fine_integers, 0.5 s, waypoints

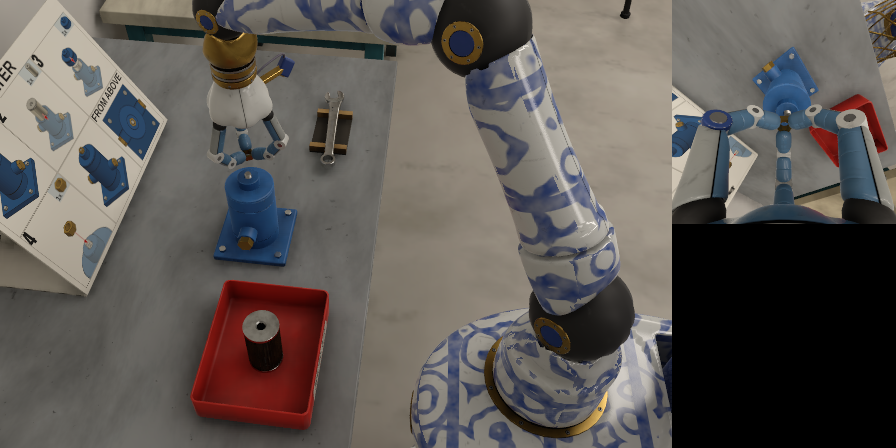R 505 -252 176, -1 -2 -100, -41 91 -2, 12, tips 0 -13 132, 12 7 132, -12 7 132. Base. Camera 281 442 861, 8 -64 -76, -99 -13 0
50472,-25242,17625,6503,-30583,293,1168,0,-1329,13182,1224,690,13190,-1245,679,13181,0,0,0

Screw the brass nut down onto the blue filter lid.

50543,-24225,17425,6824,-30514,216,0,0,-695,12755,299,149,12483,-308,139,12448,20,-45,-1
